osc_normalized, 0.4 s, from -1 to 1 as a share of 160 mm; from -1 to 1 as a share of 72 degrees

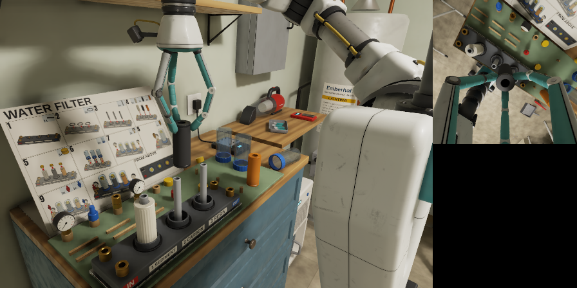R 391 36 256, 0 0 -100, 21 -98 0, 32, tips 0 -22 199, 20 12 199, -19 11 199. Base. Camera -37 363 433, 66 -65 -38, -70 -71 2

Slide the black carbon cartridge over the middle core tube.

[-0.056, 0.093, -0.015, 0.000, 0.000, 0.000, 0.81, 0.000, 0.000, 0.000, 0.000, 0.000, 0.000, 0.000, 0.000, 0.000, 0.000, 0.000, 0.000]
